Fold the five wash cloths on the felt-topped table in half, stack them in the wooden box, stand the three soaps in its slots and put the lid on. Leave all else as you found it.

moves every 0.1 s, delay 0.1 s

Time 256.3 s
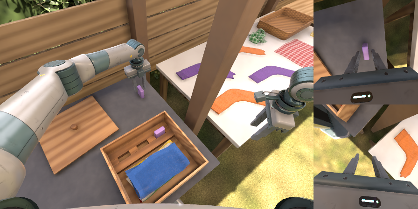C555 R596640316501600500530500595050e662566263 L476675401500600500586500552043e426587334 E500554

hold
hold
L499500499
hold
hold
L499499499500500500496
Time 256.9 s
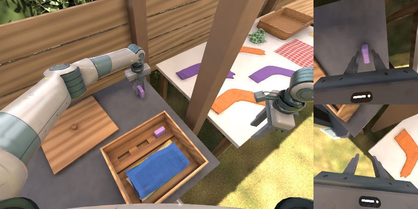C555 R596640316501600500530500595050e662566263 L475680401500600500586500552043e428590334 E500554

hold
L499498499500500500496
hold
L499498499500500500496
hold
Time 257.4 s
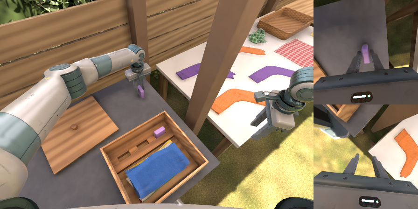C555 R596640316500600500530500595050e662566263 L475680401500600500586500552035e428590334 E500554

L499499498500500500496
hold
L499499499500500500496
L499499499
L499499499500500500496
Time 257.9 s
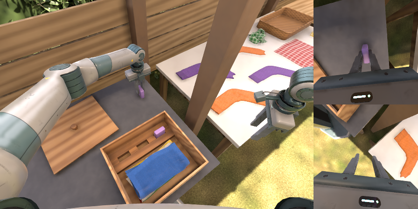C555 R596640316500600500530500595050e662566263 L475680401500600500586500552023e428590334 E500554

hold
L499499499500500500496
hold
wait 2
L499489498501501500500
L499480498501502500500
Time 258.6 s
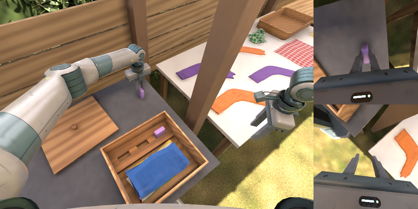C555 R596640316501600500530500595050e662566263 L475680401500600500586500552022e429590334 E500554

L499470499501504500500
L499466498500505500500
L499465498499506500500
L499464497499506500500
L500463489499508500500
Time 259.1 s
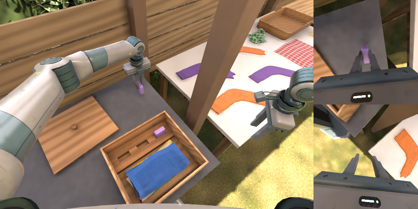C555 R596640316500600500530500595050e662566263 L475669401499600500589500547022e424585335 E500554

L501462481500510500500
L502464470500512500500
L502468462500513500500
L502474459499515499500
L502479459499518500500
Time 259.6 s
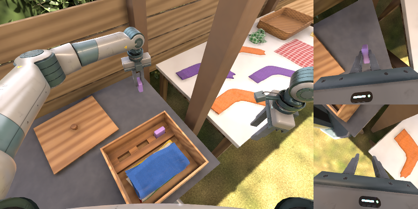C555 R596640316500600500530500595050e662566263 L476655392499600501594500533022e415578335 E500554

L502483460499520500500
L503484461499522500500
L502485461499522500500
L502486460499523499500
L501488460499523500500e486491497
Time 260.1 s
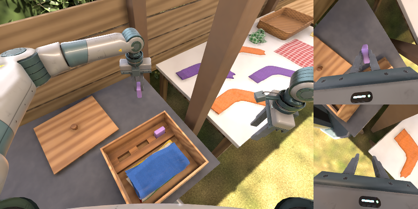C555 R596640316500600500530500595050e662566263 L478649377500600501600500505022e406575333 E500554

L502489459499523500500
L502491459499524500500
L502492458499524500500
L502494457500524500500
L502496455500523500500
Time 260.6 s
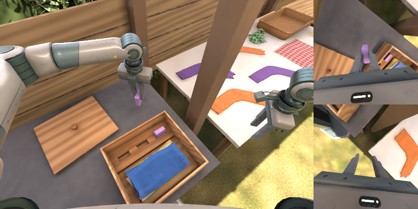C555 R596640316500600500530500595050e662566264 L479645361500600500596500473022e400573332 E500554

L502498453500523500500
L502500452499523500500
L502501451499523500500
L502502450499523500500
L502503451499522500500
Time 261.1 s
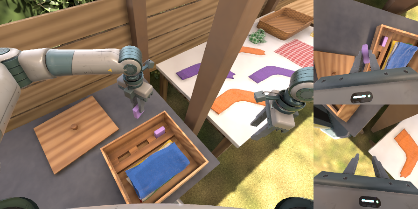C555 R596640316500600500530500595050e662566264 L480645343500600501583501444022e397573330 E500554

L503505453499521500500
L503506457499520500500
L504509460499518500500
L505517465500515500500e507512500
L505526469500511500500e508517499
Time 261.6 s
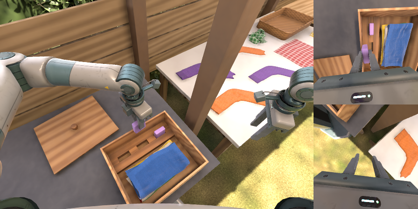C555 R596640316500600500530500595050e662566264 L482648326500600500564500423022e397576330 E500554

L504534477500507500500
L502536486500505499500
L501535494
L499534497
L499532499500500500500
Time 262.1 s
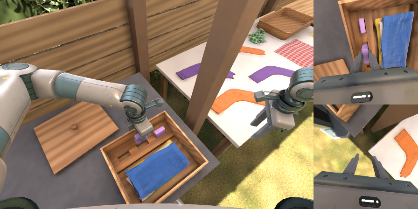C555 R596640316500600500530500595050e662566264 L483661319500600500557500418022e399584328 E500554

L499529499
L499520499
hold
L499503499
hold
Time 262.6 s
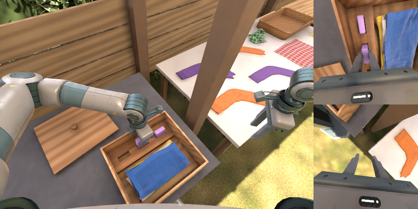C555 R596640316500600500530500595050e662566264 L483670319500600500557500418022e400590326 E500554

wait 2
L499500499
L499502499
L499505499
L499506499
L499507499
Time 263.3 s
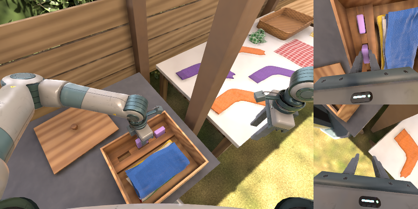C555 R596640316500600500530500595050e662566264 L483671319500600500557500418022e400591325 E500554

L499506499
L499507499
L499506499
L499507499
L499507499
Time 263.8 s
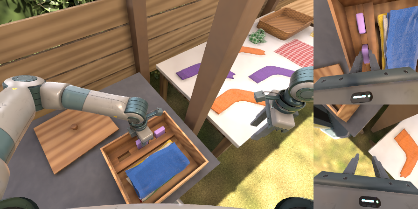C555 R596640316500600500530500595050e662566264 L483674319500600500557500418022e400593325 E500554

L500507499
L500506499
L500506499
L499506499
L499505499
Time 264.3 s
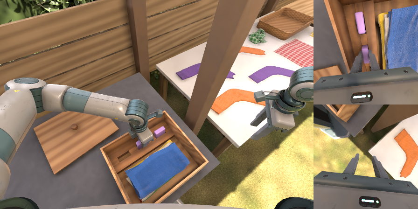C555 R596640316500600500530500595050e662566264 L483677319500600500557500418022e400595324 E500554

L499503499
hold
hold
hold
L499500499500500500514
hold
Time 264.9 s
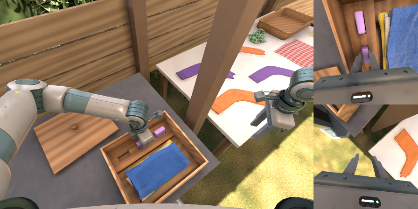C555 R596640316500600500530500595050e662566264 L483679319500600500557500418022e400596324 E500554

hold
hold
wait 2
L499489499
L499479499e499487506
L499470500e498481508
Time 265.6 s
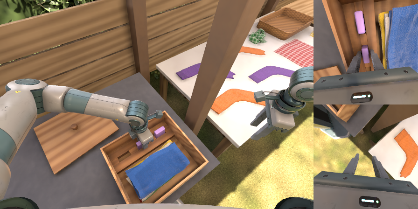C555 R596640316500600500530500595050e662566264 L483677319500600500557500418036e400595324 E500554

L499467500e498479509
L499466499
L498465499500500500503
L493464500
L487462501500501500500
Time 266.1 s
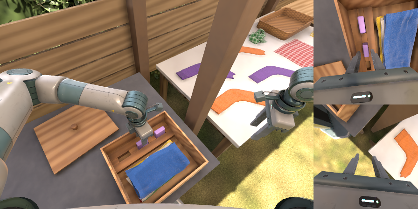C555 R596640316500600500530500595050e662566264 L483665319500600500557500418039e399588327 E500554

L477465502500502500500
L469470503
L462480504500503500500
L459489503500503500503
L456494502500504500500e459483479
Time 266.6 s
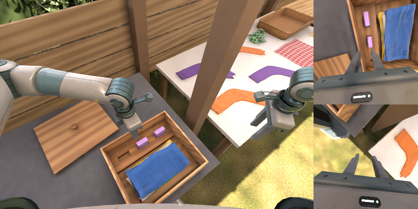C555 R596640316500600500530500595050e662566264 L473653321500600500555500416041e390579325 E500554

L454497502500504500500
L450497501500504500500
L447498500500504500500
L443498500500504500500
L440498499500504500500
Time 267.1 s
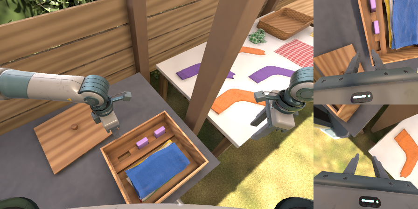C555 R596640316500600500530500595050e662566264 L454652321500600500550500413042e372573315 E500554

L437499498500504500500
L435499498500504500503e454481448
L433499498500504501500
L432498498500504501500
L431499497500505501500
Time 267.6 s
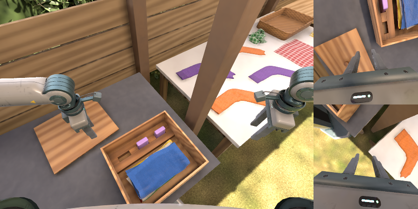C555 R596640316500600500530500595050e662566264 L429651322500600500545500411045e353566295 E500554

L429499496500505500500
L428499496500505500500
L428499496500504500500
L429499497500504500500
L430499497500504501500
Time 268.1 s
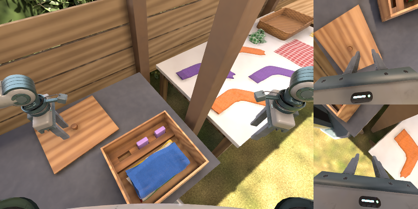C555 R596640316501600500530500595050e663566264 L402651321501600500539500408045e340560270 E500554

L431499498500505501500
L432499497500505501500
L433500497500505500500
L433500497501504500500
L433500497501504501500
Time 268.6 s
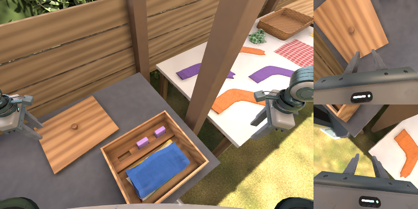C555 R596640316501600500530500595050e663566264 L374651320501600500533499406045e335556251 E500554

L433501497501504501503
L435501496500504501500
L436502496500504501500
L437502496500504501500
L439503497
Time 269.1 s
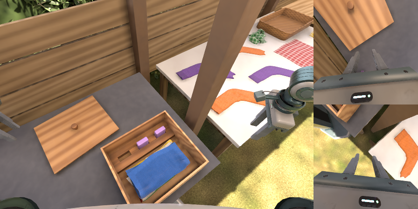C555 R596640316501600500530500595050e663566264 L348652319501600500528500404048e334553242 E500554

L441504496500503500500
L443504497500503500500
L446504497501504501500
L449504497501504501500
L452505497
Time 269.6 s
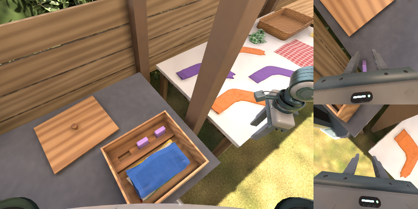C555 R596640316501600500530500595050e663566264 L325654318501600500523500403048e334553240 E500554

L455505497500503501500
L458505498500503501500
L461505498500503501503
L465507498500503501500
L468508498
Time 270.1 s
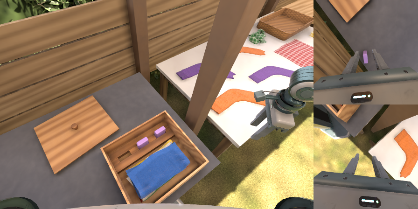C555 R596640316501600500530500595050e663566264 L308657317501600500519500402051e334554244 E500554

L471513498500502501500e502506519
L474517499e503508521
L476520499500502501500e503508525
L479520500
L485514499
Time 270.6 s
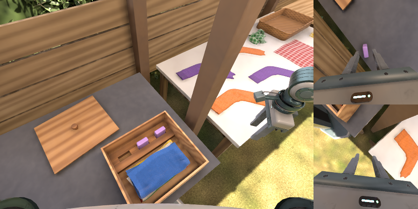C555 R596640316501600500530500595050e663566264 L296663317501600500516500401051e335557251 E500554

hold
hold
hold
hold
hold
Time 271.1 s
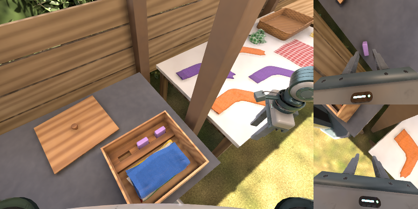C555 R596640316501600500530500595050e663566264 L293666317500600500516500401051e336559255 E500554

hold
hold
L503498500
hold
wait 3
L501506499500499500496
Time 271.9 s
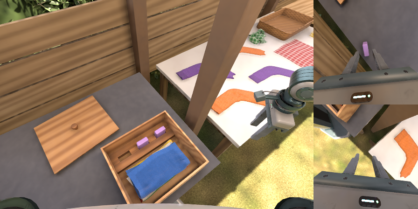C555 R596640316501600500530500595050e663566264 L294666317500600500516500401051e336559254 E500554

L501515499
L501525498
L501530498500499500500
L501529499501499500496
L501526499501499500495
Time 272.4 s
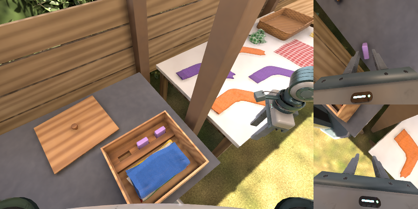C555 R596640316501600500530500595050e663566264 L294674317500600500517500401043e337562258 E500554

L501517499
hold
hold
hold
hold
L500498499500500500496
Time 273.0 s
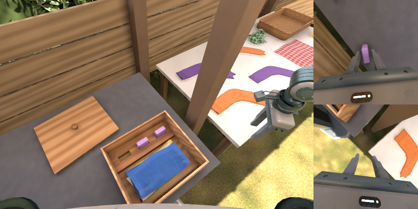C555 R596640316501600500530500595050e663566264 L294680317500600500517500402042e338565261 E500554

hold
L500498499500500500496
L501499499
L501499499500500500496
hold
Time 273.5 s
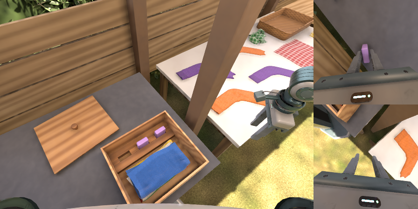C555 R596640316501600500530500595050e663566264 L294680317500600500517500402029e338565261 E500554

L501498499500500500496
hold
L501498500500500500496
hold
L501499499500500500496
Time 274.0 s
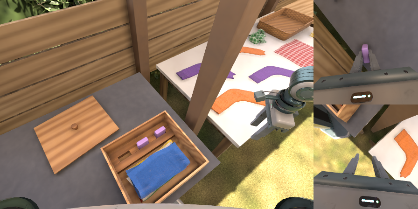C555 R596640316501600500530500595050e663566264 L294680317500600500517500402022e338565261 E500554

hold
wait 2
L501488499
L501478499500499500500
L500468499
L500465499
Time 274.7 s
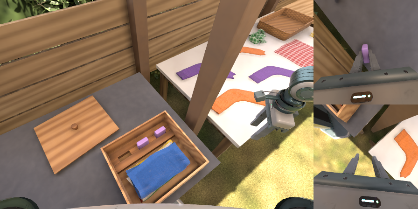C555 R596640316501600500530500595050e663566264 L294676317500600500518500402022e337564259 E500554

L501466499500499500500
L502468499500498500500
L508472499
L516475499
L529478499
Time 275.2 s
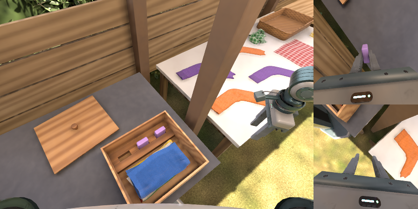C555 R596640316501600500530500595050e663566264 L295664317500600500520500402022e335558253 E500554

L540480498500499500500
L548482498
L552484497500498500500
L553486498500498499500
L553487498500497499500
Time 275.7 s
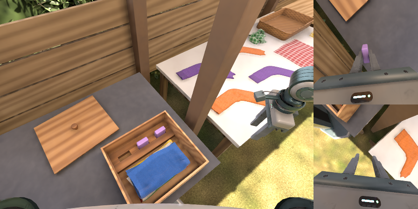C555 R596640316501600500530500595050e663566264 L311657317499600500521500402022e334554244 E500554

L553487498500497499500
L554487499500496499500
L555488499500496499500
L557488499500496499500
L559489499500496500500
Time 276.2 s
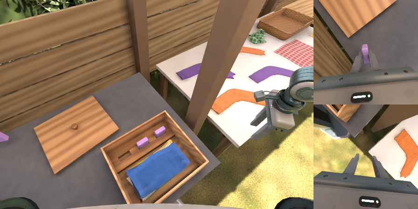C555 R596640316501600500530500595050e663566264 L332653317500600500526500403022e334552238 E500554

L560489499500496500500
L562489499500495500500
L562490499500495499500
L563491498500495499500
L564491498500496499500
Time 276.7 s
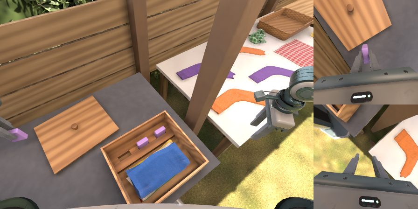C555 R596640316501600500530500595050e663566264 L356649317500600500532500405022e333552239 E500554

L565492498500496499500
L565493498500496500500
Re500500501 L565494498500495500500e504505534
L564495497500495500500
L564495496500495499500
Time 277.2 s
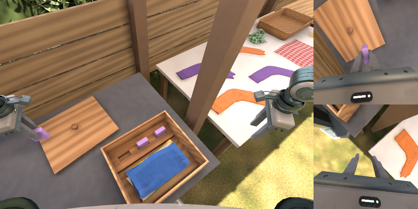C555 R596640316501600500530500595050e663566264 L381647316499600500538500407022e334555248 E500554

L564497495500496499500
L564498495500496499500
L565499496500496499500
L566499496500495500500e521512560
L566499496500495500500e526514563
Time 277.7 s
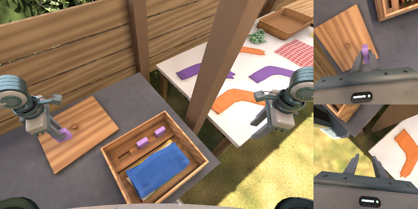C555 R596640316501600500530500595050e663566264 L407646315500600500543500410022e338558266 E500554

L566500496500495500500e530513565
L565500495500496499500
L563500494500496499500
L560500493500496499500
L557501492500496500500
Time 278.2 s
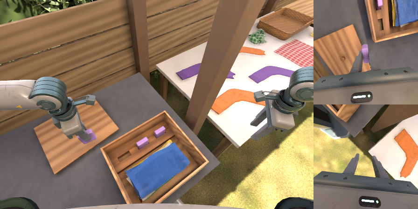C555 R596640316501600500530500595050e662566264 L432646314500600500549500413022e350564291 E500554

L553501491500496500500e543516550
L548502490500496499500e544515543
L543502489500496499500
L538504487500497499500
L533507485500497499500
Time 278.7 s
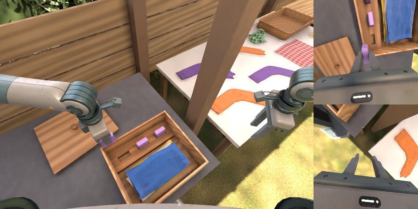C555 R596640316501600500530500595050e662566264 L452647310500600500554500416022e367571310 E500554

L528516484
L524525485500498500500
L516531488500498500500
L509533493e512524500
L503532496e505519496
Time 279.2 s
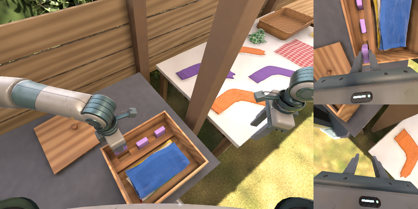C555 R596640316501600500530500595050e662566264 L463656305500600500556500417022e379581317 E500554

L500531498
L499531499
L499528499
L499520499
hold
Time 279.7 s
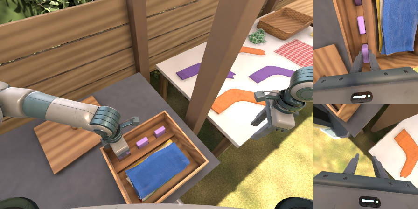C555 R596640316501600500530500595050e662566264 L463668305500600500557500418022e380588315 E500554

hold
hold
L499500499
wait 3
L498500499
hold
hold
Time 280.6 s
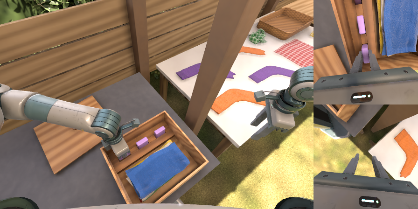C555 R596640316501600500530500595050e662566264 L463670305500600500557500418022e380590314 E500554

hold
hold
L498501499
L498504499
L498506498
L498506498
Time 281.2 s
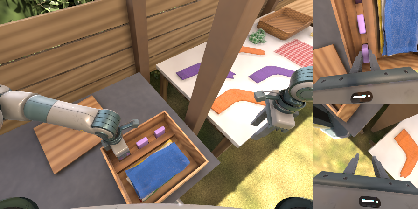C555 R596640316500600500530500595050e662566264 L463671305500600500557500418022e379590314 E500554

L499506499
L499507499
L500507499
L499507499
L499507499
